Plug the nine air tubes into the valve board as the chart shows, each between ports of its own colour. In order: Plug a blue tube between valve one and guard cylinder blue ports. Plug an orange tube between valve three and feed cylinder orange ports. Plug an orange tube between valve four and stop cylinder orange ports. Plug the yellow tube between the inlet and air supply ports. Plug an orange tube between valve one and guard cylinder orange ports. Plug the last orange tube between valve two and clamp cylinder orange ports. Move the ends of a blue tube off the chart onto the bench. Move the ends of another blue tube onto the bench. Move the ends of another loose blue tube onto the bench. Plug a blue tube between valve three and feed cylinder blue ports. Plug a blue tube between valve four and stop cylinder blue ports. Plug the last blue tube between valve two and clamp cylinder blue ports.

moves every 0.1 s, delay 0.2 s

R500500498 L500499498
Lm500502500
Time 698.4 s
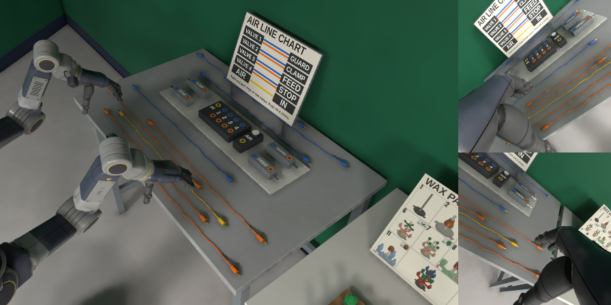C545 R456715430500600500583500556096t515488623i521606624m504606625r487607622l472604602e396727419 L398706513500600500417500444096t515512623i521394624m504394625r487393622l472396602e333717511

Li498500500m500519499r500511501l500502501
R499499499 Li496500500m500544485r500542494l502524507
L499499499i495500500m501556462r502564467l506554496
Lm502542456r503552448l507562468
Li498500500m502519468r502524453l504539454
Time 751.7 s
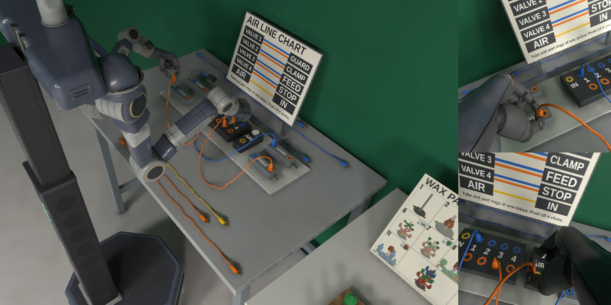C545 R505742544477590537586501551004t511533624i516558625m507544566r490542559l479541553e436732473 L444743607525592469418504443002t516464623i517440624m507455562r490456555l478458550e383732546

R503507504506500503500t501510497i502490496m500500498 L503516499492501496500t502484495i502517494
R502505500t502509498i502490497l500501499 L500511499496500497500t501486495i501515494
R499502499501500501500t502510498
R499500499r500500499 Lt502486495
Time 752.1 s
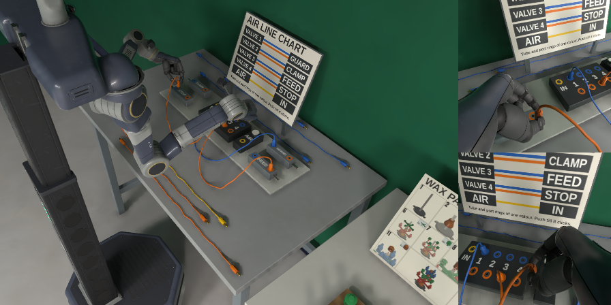C545 R509745548470582548585500553003t509534623i516558625m507545564r490543557l478541551e437731475 L448750607530582452415499447002t516464623i518440625m507455562r490456555l478458550e388731549

Li502514495
hold
R497500503499500501500t503507498i501493497 L503501502500498500500
R494501509496500505500i500493498 L508503505500495500500
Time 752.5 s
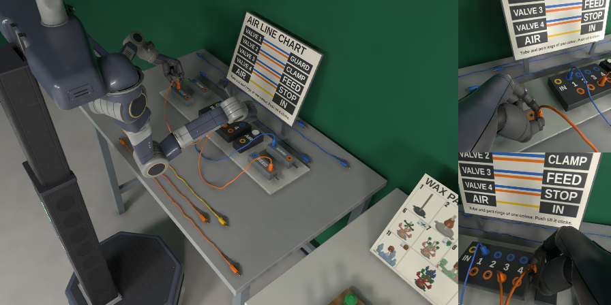C545 R509746548469582548585501553002t509534624i517558625m507545563r490543556l478542551e438731476 L448750607530582451415500447002t516465623i516441624m507455562r490456555l478458550e387731549

R491502515493500508500t504506499i501494498m500500501r500500501l501499501 L512504509501492499500
R488504520491500510500t503507498 L516507512501489499500
R489510517492500509500 L514511510500490499500
R494517509496500505500 L508514505500494499500t502481493i503518493
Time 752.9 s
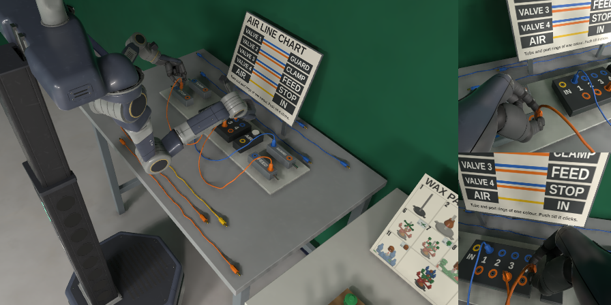C545 R506747553462582543584512553003t510533624i516558625m507544564r490543557l478542552e441729482 L452752610535582455421501439002t516465623i516440624m507455562r490456555l478458550e388731548

R497522502498500502500 L502517502501497500500t503478491i504522491
R498524499t502508498i500492497 L500517499t502485495i503515495
R499523498m500500499 L499515498
R500520498r500500499l500500499 L499511499t502486495
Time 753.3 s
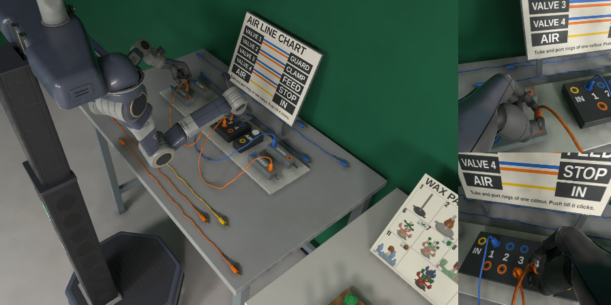C545 R503755557455581537583522552003t510534624i517558625m507545564r490543557l478541552e441729483 L456759613539582458426501433002t515464623i516441624m507455562r490456555l478458550e387731547

R500515499t502509498i502491497l500501499 L500507500i501514495
R500510499i502491497 L500504500
R500506499r500501499 L499503499t502487496i501513495
R500503499 L499503499
